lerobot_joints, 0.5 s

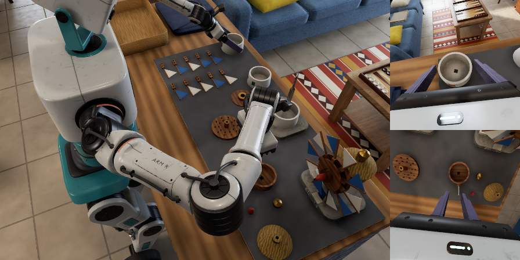R joints 123 61 -123 114 -77 81 47, 410 -301 980, 0 0 -100, 0 -100 0, 38. L joints 92 46 -124 75 56 -24 60, 702 355 868, 71 -2 -71, -3 -100 -1, 120. Torso joints 379. Base. Camera 78 -693 1770, 23 56 -79, 92 -38 -1
{"right_j1.pos": 122.8, "right_j2.pos": 61.1, "right_j3.pos": -123.1, "right_j4.pos": 113.8, "right_j5.pos": -77.4, "right_j6.pos": 80.9, "right_j7.pos": 47.1, "right_grip.pos": 30, "left_j1.pos": 92.2, "left_j2.pos": 46.3, "left_j3.pos": -123.8, "left_j4.pos": 75.1, "left_j5.pos": 55.6, "left_j6.pos": -23.7, "left_j7.pos": 59.6, "left_grip.pos": 94, "t1.pos": 378.5, "forward.pos": 0.0, "left.pos": 0.0, "turn_left.pos": 0.0}

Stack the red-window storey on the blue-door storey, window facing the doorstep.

{"right_j1.pos": 122.8, "right_j2.pos": 61.1, "right_j3.pos": -123.1, "right_j4.pos": 113.7, "right_j5.pos": -77.4, "right_j6.pos": 80.9, "right_j7.pos": 47.0, "right_grip.pos": 30, "left_j1.pos": 90.9, "left_j2.pos": 45.6, "left_j3.pos": -123.4, "left_j4.pos": 73.6, "left_j5.pos": 55.2, "left_j6.pos": -22.9, "left_j7.pos": 59.9, "left_grip.pos": 63, "t1.pos": 378.5, "forward.pos": 0.0, "left.pos": 0.0, "turn_left.pos": 0.0}
